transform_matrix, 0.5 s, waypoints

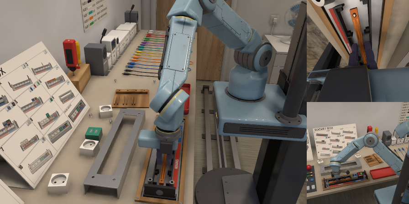R 358 475 886, 0 -1 -100, 100 -3 0, 15. Base. Camera 332 1052 1405, 10 -86 -50, -99 -12 1
matrix: 0.027 1.000 -0.003 0.358 1.000 -0.027 -0.005 0.475 -0.005 -0.003 -1.000 0.886; gripper: 0.015
base: 0.000 0.000 0.000

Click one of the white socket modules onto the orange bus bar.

matrix: 0.027 1.000 -0.005 0.432 1.000 -0.027 0.001 0.459 0.000 -0.005 -1.000 0.933; gripper: 0.054
base: 0.000 -0.001 0.000
